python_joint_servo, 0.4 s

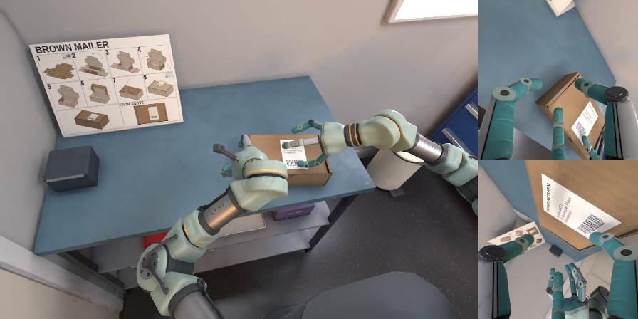R joints 71 33 -64 99 -122 62 62, 611 -14 943, 42 69 -59, -90 40 -18, 93, tips 0 -51 147, 52 33 146, -44 25 146. L joints 60 29 -47 121 81 -134 -83, 589 154 951, 73 0 -69, 68 -16 72, 60, tips 0 38 147, 32 -19 147, -33 -19 146. Torso joints 281. Base. Camera 174 285 1544, 56 -17 -81, -23 -97 4
right.servo_j([1.240, 0.582, -1.125, 1.727, -2.130, 1.077, 1.085])
right.gripper.move(0.093)
right.move_thumb(0.000, -0.051, 0.147)
right.move_index(0.052, 0.033, 0.146)
right.move_middle(-0.044, 0.025, 0.146)
left.servo_j([1.055, 0.509, -0.827, 2.114, 1.408, -2.342, -1.445])
left.gripper.move(0.060)
left.move_thumb(0.000, 0.038, 0.147)
left.move_index(0.032, -0.019, 0.147)
left.move_middle(-0.033, -0.019, 0.146)
torso.move(0.281)
base.move(0.000, 0.000, 0.000)

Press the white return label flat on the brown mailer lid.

right.servo_j([1.295, 0.798, -1.070, 1.851, -1.951, 1.132, 0.996])
right.gripper.move(0.086)
right.move_thumb(0.000, -0.052, 0.147)
right.move_index(0.045, 0.026, 0.146)
right.move_middle(-0.044, 0.026, 0.146)
left.servo_j([1.053, 0.509, -0.827, 2.115, 1.405, -2.340, -1.447])
left.gripper.move(0.059)
left.move_index(0.033, -0.019, 0.147)
